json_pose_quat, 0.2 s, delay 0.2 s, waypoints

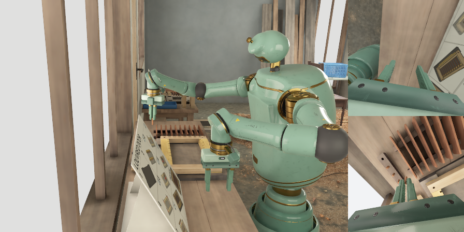R 612 -324 115, 2 -1 -100, -94 33 -2, 7. L 399 362 84, 0 0 -100, 100 1 0, 56. Base. Camera 598 1220 553, -6 -96 -27, -100 6 2
{"right": {"position": [0.612, -0.324, 0.115], "rotation": [0.004, -0.578, 0.816, -0.010], "gripper": 0.007}, "left": {"position": [0.399, 0.362, 0.084], "rotation": [0.001, -0.704, -0.710, 0.001], "gripper": 0.056}, "base": [0.000, 0.000, 0.000]}

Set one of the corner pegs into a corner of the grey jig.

{"right": {"position": [0.564, -0.238, 0.110], "rotation": [-0.001, -0.578, 0.816, -0.002], "gripper": 0.000}, "left": {"rotation": [0.001, -0.705, -0.709, 0.001]}, "base": [0.000, 0.001, -0.001]}
